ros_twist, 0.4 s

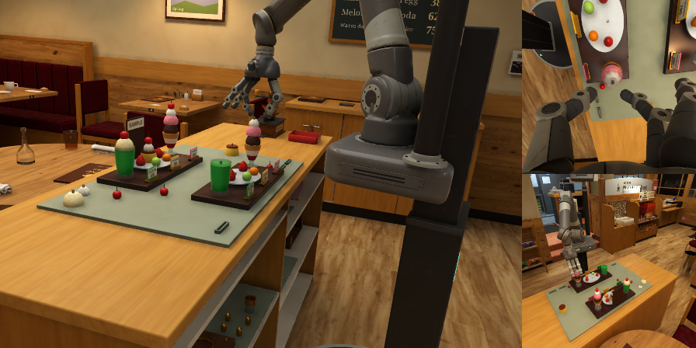R 512 -173 225, -1 8 -100, 100 1 -1, 41, tips 0 -34 176, 30 113 166, 0 30 178, -30 113 166. Base. Camera -162 1117 444, 43 -86 -29, -88 -47 7

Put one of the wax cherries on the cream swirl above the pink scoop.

twist: {linear: {x: -0.044, y: -0.119, z: -0.167}, angular: {x: 0.54, y: -0.02, z: -0.01}}
gripper: {position: 0.032}
thumb: {thumb_x: 0.000, thumb_y: 0.010, thumb_z: 0.000}
index: {index_x: 0.000, index_y: 0.013, index_z: -0.013}
middle: {middle_x: 0.000, middle_y: -0.014, middle_z: 0.000}
ring: {ring_x: 0.000, ring_y: 0.014, ring_z: -0.010}
cmd_vel: {linear: {x: 0.000, y: 0.000}, angular: {z: 0.000}}
